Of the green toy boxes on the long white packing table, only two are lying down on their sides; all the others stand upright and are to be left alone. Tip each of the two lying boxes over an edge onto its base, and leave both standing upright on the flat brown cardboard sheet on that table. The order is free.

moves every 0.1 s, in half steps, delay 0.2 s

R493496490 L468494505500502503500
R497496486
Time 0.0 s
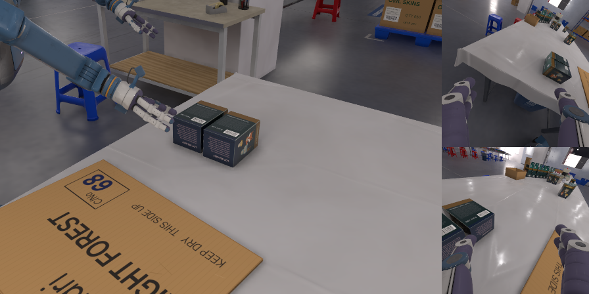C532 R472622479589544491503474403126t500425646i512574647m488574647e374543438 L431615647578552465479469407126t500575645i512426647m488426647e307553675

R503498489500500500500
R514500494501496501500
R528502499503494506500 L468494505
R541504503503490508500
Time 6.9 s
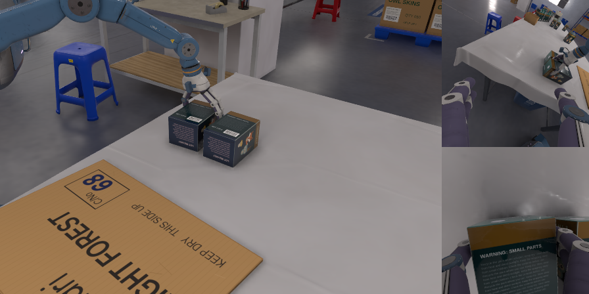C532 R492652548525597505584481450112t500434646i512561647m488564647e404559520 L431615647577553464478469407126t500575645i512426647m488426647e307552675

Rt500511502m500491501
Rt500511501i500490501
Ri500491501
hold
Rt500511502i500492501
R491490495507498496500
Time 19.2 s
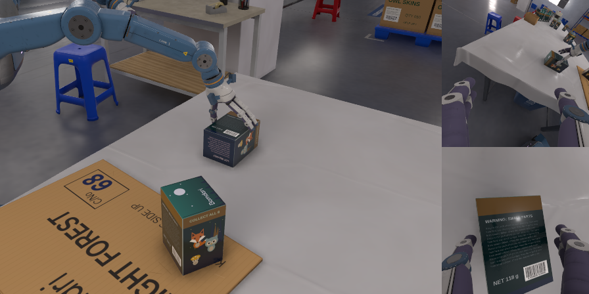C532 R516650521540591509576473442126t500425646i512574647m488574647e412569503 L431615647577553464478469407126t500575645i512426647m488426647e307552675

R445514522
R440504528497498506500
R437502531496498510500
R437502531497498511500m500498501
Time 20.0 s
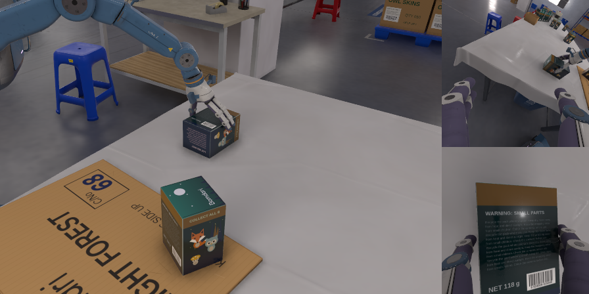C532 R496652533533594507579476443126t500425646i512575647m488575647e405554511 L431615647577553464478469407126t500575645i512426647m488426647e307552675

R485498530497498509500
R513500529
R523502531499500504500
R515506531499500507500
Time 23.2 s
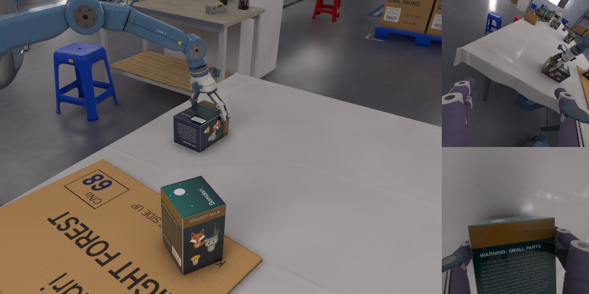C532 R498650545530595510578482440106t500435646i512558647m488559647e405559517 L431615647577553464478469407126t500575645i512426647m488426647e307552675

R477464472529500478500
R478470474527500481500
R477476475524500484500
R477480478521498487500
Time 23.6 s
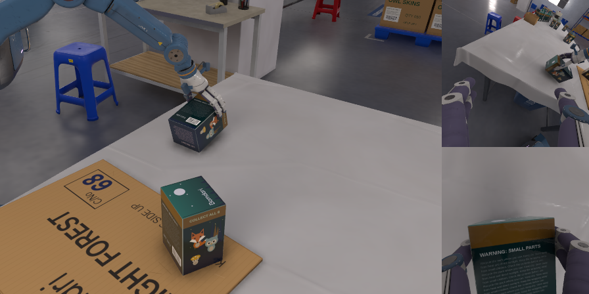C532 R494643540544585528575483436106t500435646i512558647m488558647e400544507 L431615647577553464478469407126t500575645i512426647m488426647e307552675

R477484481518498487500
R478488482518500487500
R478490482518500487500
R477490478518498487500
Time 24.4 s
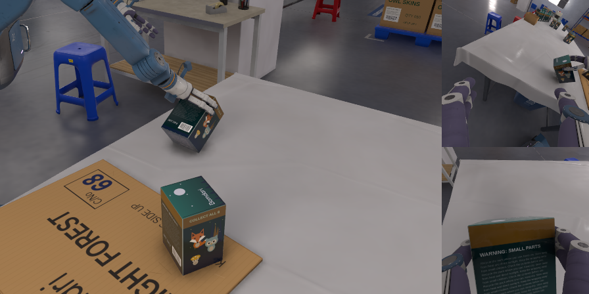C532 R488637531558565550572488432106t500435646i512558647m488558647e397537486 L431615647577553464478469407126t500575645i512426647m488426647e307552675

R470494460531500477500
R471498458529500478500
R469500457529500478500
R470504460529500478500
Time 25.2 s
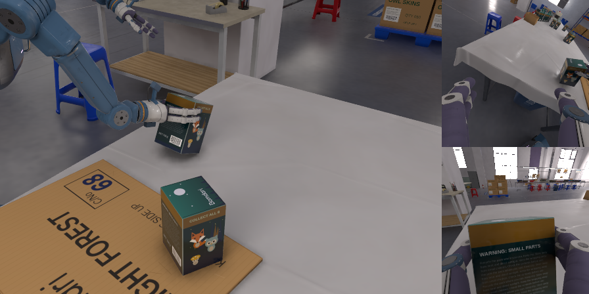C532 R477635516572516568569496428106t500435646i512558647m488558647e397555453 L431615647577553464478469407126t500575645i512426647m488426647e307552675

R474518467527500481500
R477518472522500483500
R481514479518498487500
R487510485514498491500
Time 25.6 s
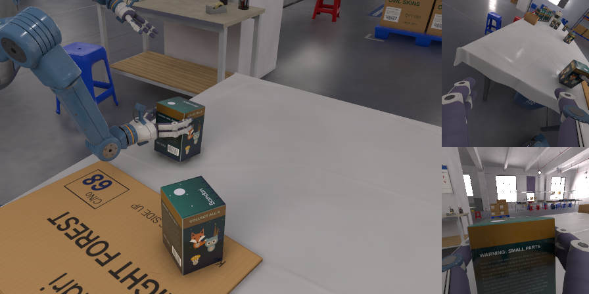C532 R471638507573489568568502427106t500435646i512558647m488558647e401568452 L431615647577553464478469407126t500575645i512426647m488426647e307552675

R493504490507500496500
hold
hold
hold
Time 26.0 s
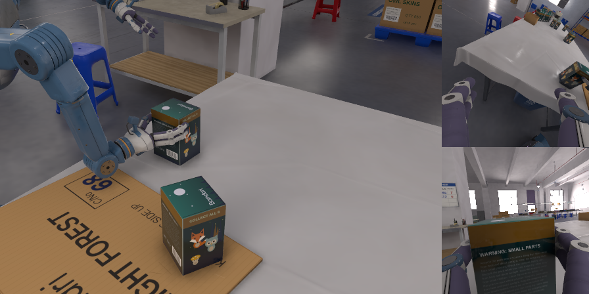C532 R470639506571481567569503428106t500435646i512558647m488558647e404572454 L431615647577553464478469407126t500575645i512426647m488426647e307552675

R498484482499498501500
R503466462499496501500
R507464426500494500500
R505474399500490500500
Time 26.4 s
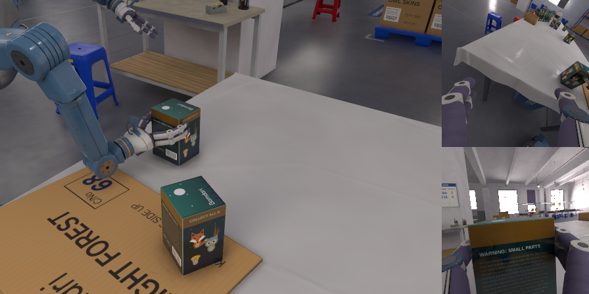C532 R471636502570481568570503429106t500435646i512558647m488558647e400571449 L431615647577553464478469407126t500575645i512426647m488426647e307552675

R501486387500490500500
R496490385500490500500
R488490388500490500500
R481490387500492500500
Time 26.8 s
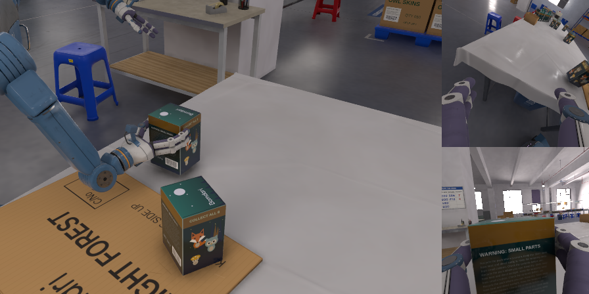C532 R472634480565481574575503434106t500435646i512558647m488558647e388575434 L431615647577553464478469407126t500575645i512426647m488426647e307552675

R472492390500494500500
R467492393500494500500
R460492398500496500500
R456492402500498500500
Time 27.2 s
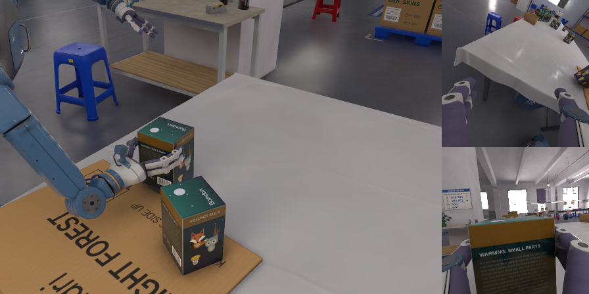C532 R468633457560481577579504439106t500435646i512558647m488558647e381581427 L431615647577553464478469407126t500575645i512426647m488426647e307552675

R450494410
R446496423
R452498446500500497500
R461502465
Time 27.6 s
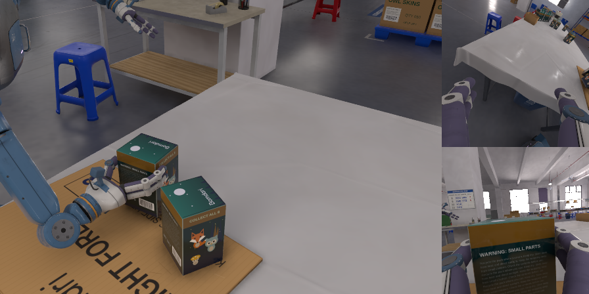C532 R458634437559481578580504440106t500435646i512558647m488558647e375586423 L431615647577553464478469407126t500575645i512426647m488426647e307552675

R473506482500502500500
R481510493
R489502500
hold
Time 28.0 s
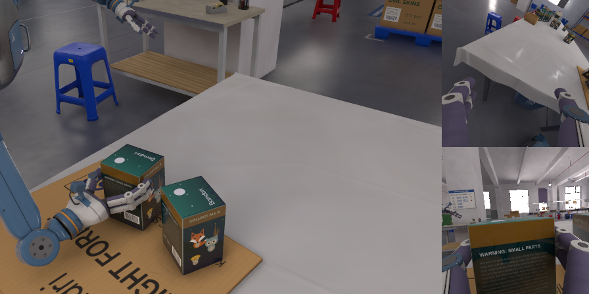C532 R453637431560481578580503440106t500435646i512558647m488558647e375589423 L431615647577553464478469407126t500575645i512426647m488426647e307552675

R493496502
hold
R493492502
hold
hold
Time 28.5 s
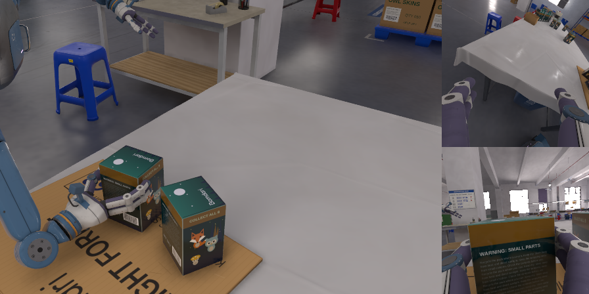C532 R453637432559481578580503440106t500435646i512558647m488558647e376589423 L431615647577553464478469407126t500575645i512426647m488426647e307552675

hold
hold
hold
hold
Rt500510501m500491501
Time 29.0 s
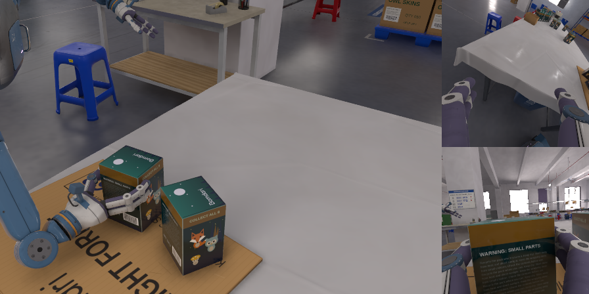C532 R453637431560481578580503440106t500435646i512558647m488558647e375589423 L431615647577553464478469407126t500575645i512426647m488426647e307552675

hold
Rt500505501i500496501m500496501
Rt500500501i500501500m500501500
R493492502t500498500i500503500m500503500
Rt500496500i500504500m500504500
Rt500490499i500513500m500513500
Ri500513500m500513500
Rt500495500
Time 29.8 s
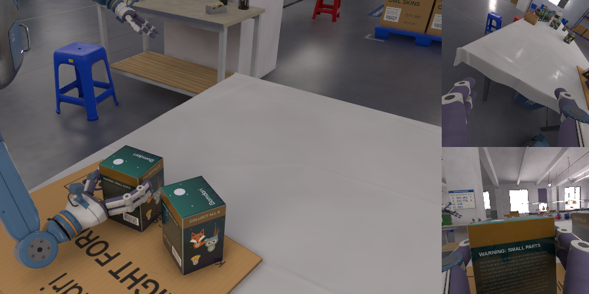C532 R453637431560481578580503440114t500431646i512562647m488562647e375589423 L431615647577553464478469407126t500575645i512426647m488426647e307552675

hold
Rt500501500
hold
Rt500501500
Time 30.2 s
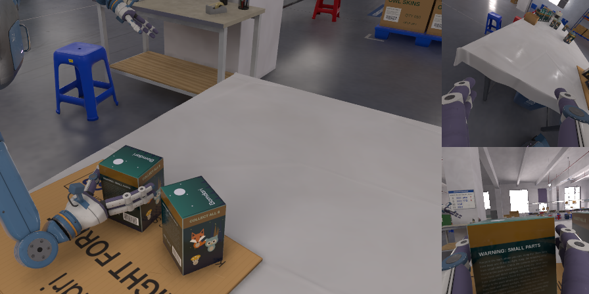C532 R453637431560481578580503440126t500424645i512574647m488574647e375589423 L431615647577553464478469407126t500575645i512426647m488426647e307552675

hold
R491482497499498499500
R486468492500496497500
R486446483500492494500
R488422475498490493500
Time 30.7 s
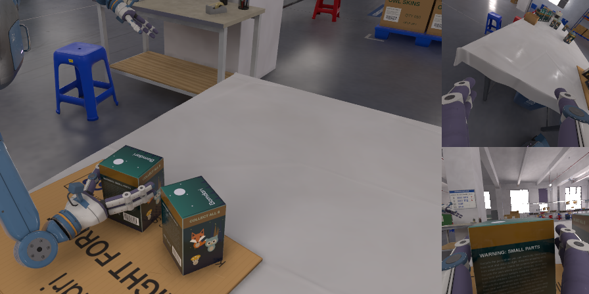C532 R453635430558480579581502441126t500425645i512574647m488574647e374588422 L431615647577553464478469407126t500575645i512426647m488426647e307552675

R498410465496494493500
R509402456494500494500
R512408456494504494500
R508416460496506493500
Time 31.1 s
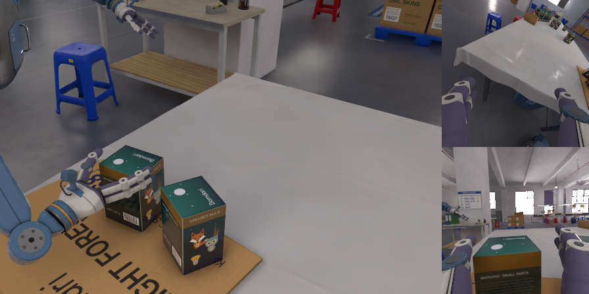C532 R454619422554480582583497445126t500425645i512574647m488574647e370586420 L431615647577553464478469407126t500575645i512426647m488426647e307552675

R500442477
R493470496500502497500
hold
R489492506
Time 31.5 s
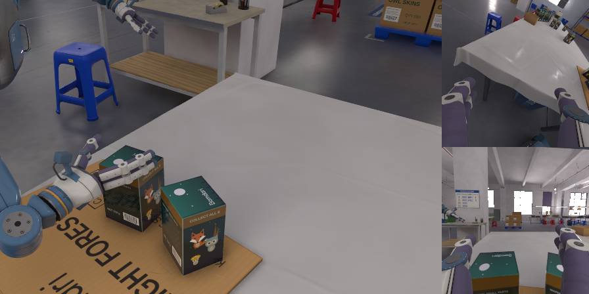C532 R457608416555481581582493443126t500425645i512574647m488574647e371585420 L431615647577553464478469407126t500575645i512426647m488426647e307552675

hold
hold
hold
hold
R487492510
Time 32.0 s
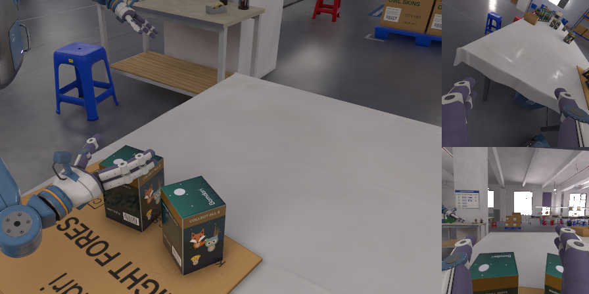C532 R457608415555480581582493443126t500425645i512574647m488574647e371585420 L431615647577553464478469407126t500575645i512426647m488426647e307552675

hold
hold
hold
hold
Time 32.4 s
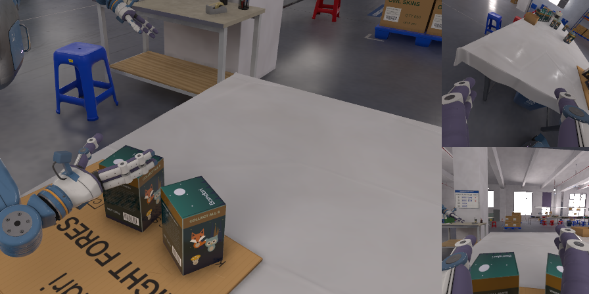C532 R456608416555480581582493443126t500425645i512574647m488574647e370585420 L431615647577553464478469407126t500575645i512426647m488426647e307552675

hold
hold
hold
hold
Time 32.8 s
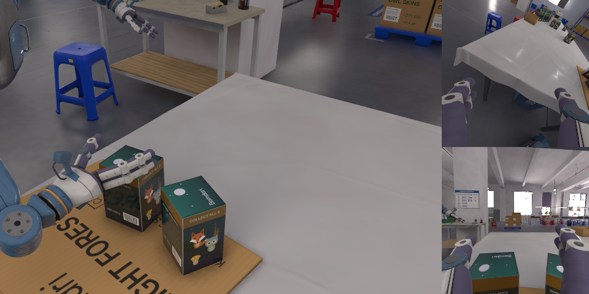C532 R456608416555480581582493443126t500425645i512574647m488574647e370585420 L431615647577553464478469407126t500575645i512426647m488426647e307552675

hold
hold
hold
hold
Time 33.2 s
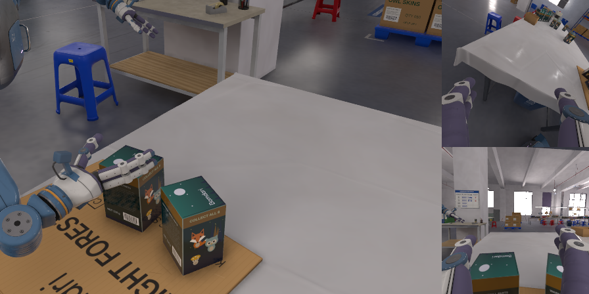C532 R456608416555480581582493443126t500425645i512574647m488574647e370585420 L431615647577553464478469407126t500575645i512426647m488426647e307552675

done
